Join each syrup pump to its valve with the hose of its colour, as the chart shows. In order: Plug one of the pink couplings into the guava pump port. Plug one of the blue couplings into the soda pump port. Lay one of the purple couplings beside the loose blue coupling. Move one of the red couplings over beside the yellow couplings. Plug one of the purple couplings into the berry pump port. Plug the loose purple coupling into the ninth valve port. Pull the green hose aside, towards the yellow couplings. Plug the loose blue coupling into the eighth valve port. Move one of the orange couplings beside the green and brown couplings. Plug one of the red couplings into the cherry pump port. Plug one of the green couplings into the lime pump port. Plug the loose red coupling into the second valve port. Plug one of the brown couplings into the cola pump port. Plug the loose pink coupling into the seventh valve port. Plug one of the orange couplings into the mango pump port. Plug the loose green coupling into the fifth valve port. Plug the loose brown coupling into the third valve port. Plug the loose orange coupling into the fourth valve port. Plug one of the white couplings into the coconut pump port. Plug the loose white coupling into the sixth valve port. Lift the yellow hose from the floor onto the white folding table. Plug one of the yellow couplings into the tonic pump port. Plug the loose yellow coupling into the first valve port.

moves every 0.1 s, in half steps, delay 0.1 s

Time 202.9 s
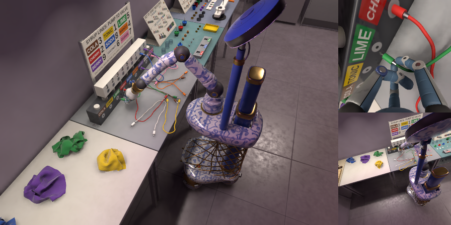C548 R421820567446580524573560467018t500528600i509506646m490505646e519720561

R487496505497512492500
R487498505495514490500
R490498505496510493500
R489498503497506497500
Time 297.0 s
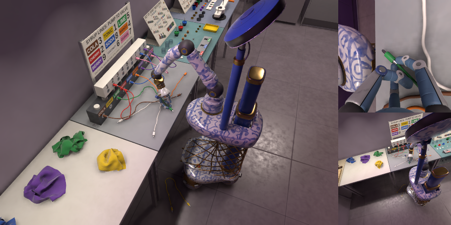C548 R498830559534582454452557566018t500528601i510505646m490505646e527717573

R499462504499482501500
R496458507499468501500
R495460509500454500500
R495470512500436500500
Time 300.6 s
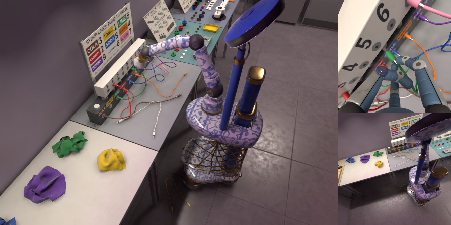C548 R439786610460583538584550479018t500528601i510506646m490505647e541709575

hold
hold
hold
hold
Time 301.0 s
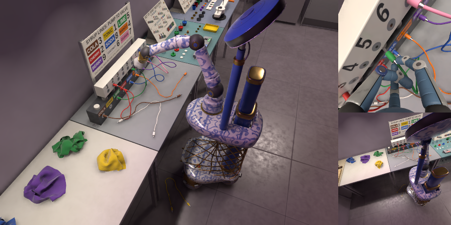C548 R439786610460583539584550479018t500528601i510506646m490505647e541709575

hold
hold
hold
hold
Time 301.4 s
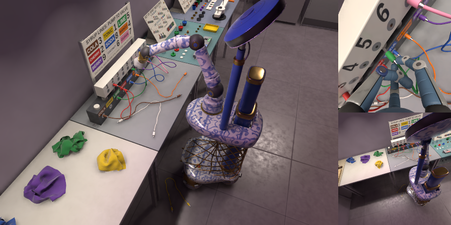C548 R439786610460583539584550479018t500527601i510506646m490505647e541709575

hold
hold
hold
hold
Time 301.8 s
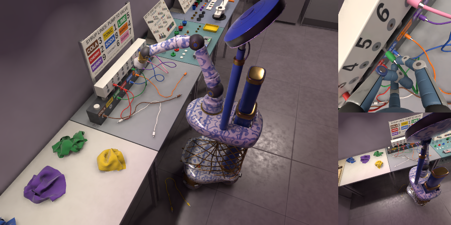C548 R439786610460583539584550479018t500528601i510506646m490505647e541709575

hold
hold
hold
hold
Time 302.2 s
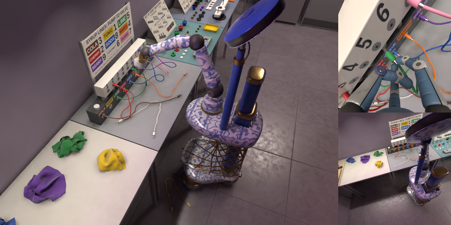C548 R439786610460583539584550479018t500528601i510506646m490505647e541709575

hold
hold
hold
hold
hold
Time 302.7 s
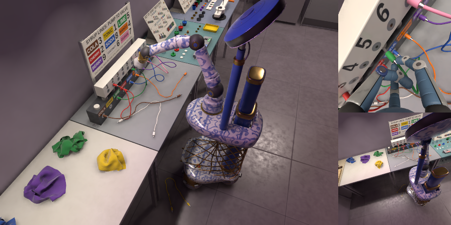C548 R439786610460583539584550479018t500528601i510506646m490506647e541709575

hold
hold
hold
R499496499501494501500
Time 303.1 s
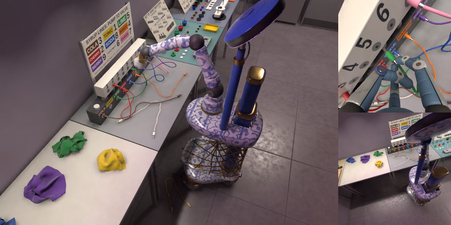C548 R439786610460583539584550479018t500528601i510506646m490506647e541709575

R497494497502488504500
R499494499503486506500
R499496499503488506500
hold
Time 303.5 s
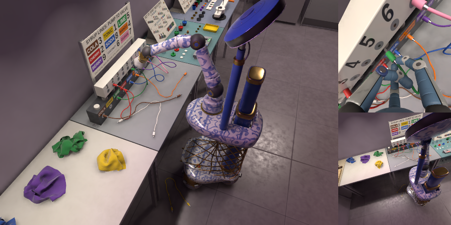C548 R438785610456582537584552485018t500528601i510506646m490506647e543708575

R500498500499498501500
hold
hold
hold
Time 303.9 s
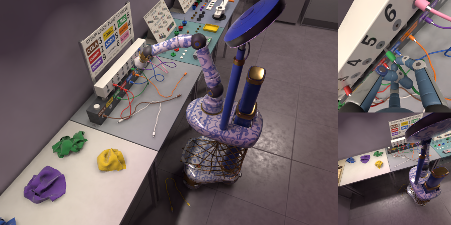C548 R438784610453581536584554488018t500528601i509505646m490506647e544708575

hold
R500500500
hold
hold
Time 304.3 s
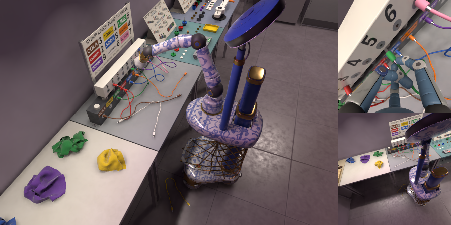C548 R438784610453581536584554488018t500527601i509505646m490506647e544708575

hold
hold
hold
hold
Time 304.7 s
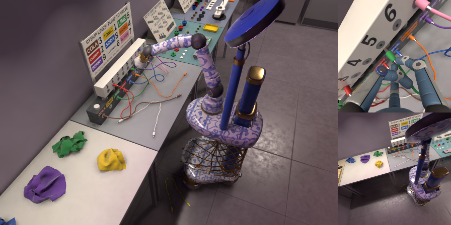C548 R438784610453581536584554488018t500528601i509505646m490506647e544708575

hold
hold
hold
hold
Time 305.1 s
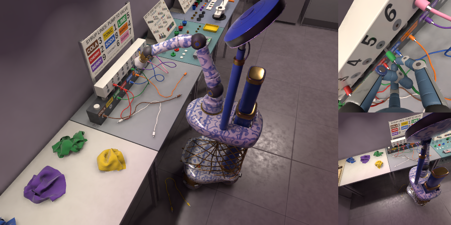C548 R438784610453581536584554488018t500528601i509505646m490506647e544708575

hold
hold
hold
hold
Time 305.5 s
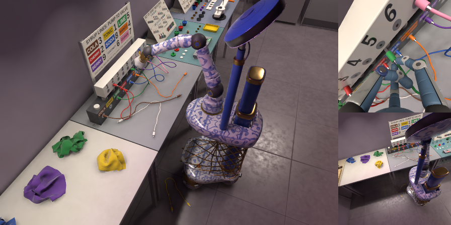C548 R438784610453581536584554488018t500528601i509505646m490506647e544708575

hold
hold
hold
hold
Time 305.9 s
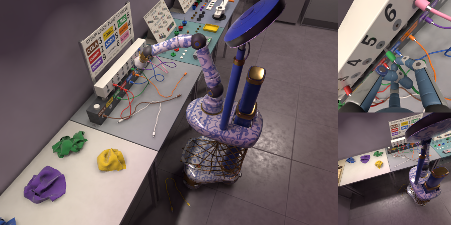C548 R438784610453581536584554488018t500528601i509505645m490506647e544708575

hold
hold
hold
hold
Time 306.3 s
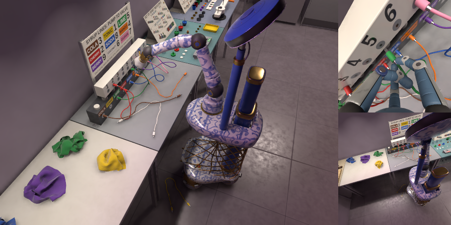C548 R438784610453581536584554488017t500527601i509505645m490506647e544708575

R494500503504498507500
R489502506505496513500
R489502503502496510500
R489500506502498504500
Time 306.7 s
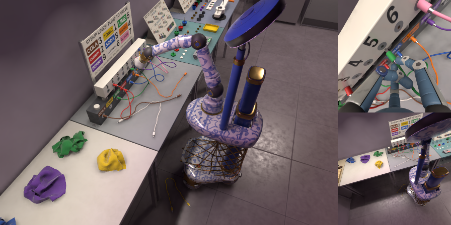C548 R437785611450578537581557490018t500528601i509505645m490506647e544708574

R489500506
R487498505
R485496505
R482496505
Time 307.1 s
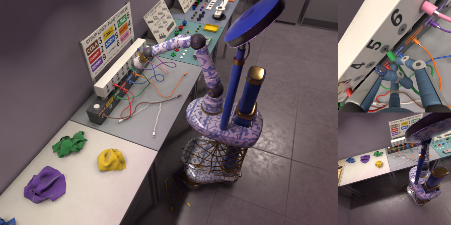C548 R434784612448577537581559491018t500528601i508506645m490507647e542709575

R478498509
R475498509t500500499i493495497
R471496511t500500498i493491495m509494495
R468496511i493491496
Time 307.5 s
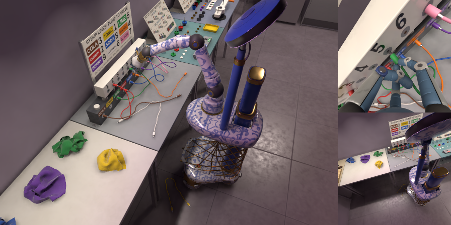C548 R432783612449577537581558491025t500528601i509513647m489513648e540710577

R466498513
R476500511t500500501m508490496
R492494503
R497492500t500501502
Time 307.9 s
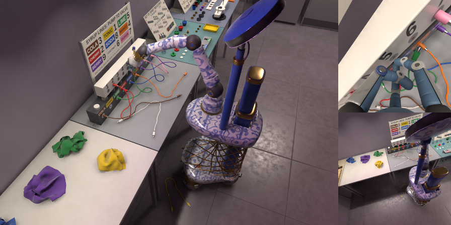C548 R427783614448577537581558491013t500528600i506504644m494507645e537713579

Rt500501502
R500494500
R500494500
R503496500t500499498
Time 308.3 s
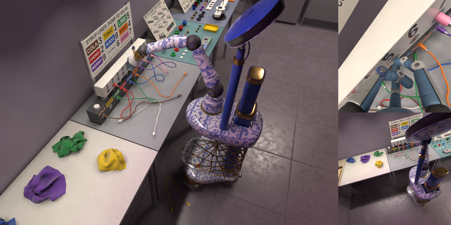C548 R426782614448577537580559491014t500528602i506503644m494507646e537713579

R514506497
R527512492
R528514491
R522510494
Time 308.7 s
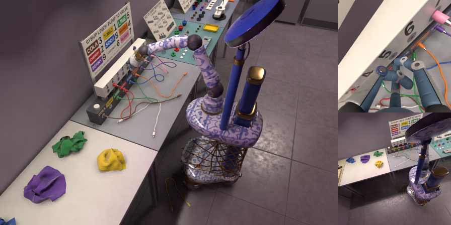C548 R429782613448577537580559491013t500528600i506503644m494507646e539711577

R514506497t500500501
hold
R500500500t500501502
hold
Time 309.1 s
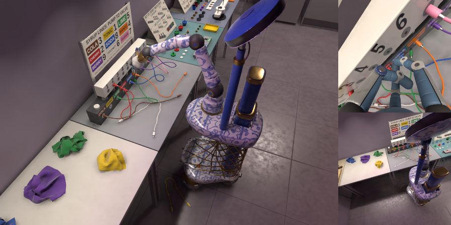C548 R432784612448577537580559491013t500528601i506503644m494507646e541710576

hold
Rt500500498
Rt500499498i509505503m491502501
hold
hold
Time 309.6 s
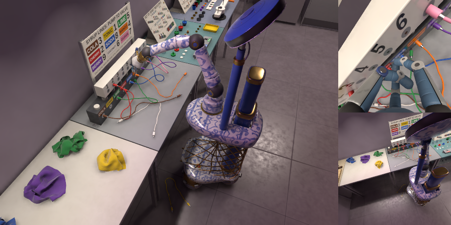C548 R432784613448577537580559491015t500528601i507504644m493507646e541710576

hold
Rt500500501
Rt500501501
Rt500501502
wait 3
R503492497
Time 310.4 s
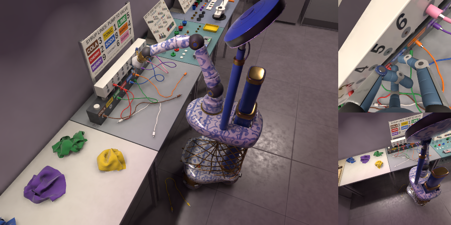C548 R432784613448577537580559491026t500529603i514508647m485509647e541710576

R507484493
R517474488500502500500
R525468485499506499500
R530464482497516494500
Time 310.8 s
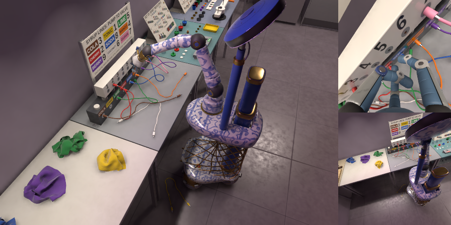C548 R434780611448577537580559490026t500529603i514508647m485509647e543708575

R528468482494528492500
R522478485492546488500
R515492490487562485500
R506506497482578484500
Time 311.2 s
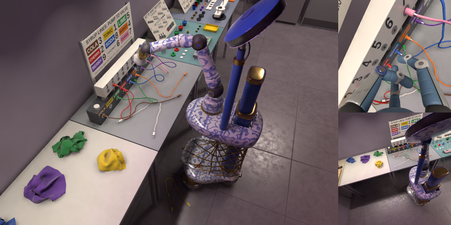C548 R440775608463582544579553468026t500529603i515508647m485509647e544707571

R499516501480588484500
R497522503478594488500
R500524503480594492500
R506524500479594497500
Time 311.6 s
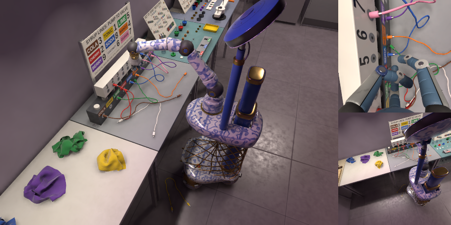C548 R442778608499591542546537420026t500529603i515508647m485509647e526718572

R510524498480594501500
R514524499483596503500
R517524497486594506500
R514524497489592509500
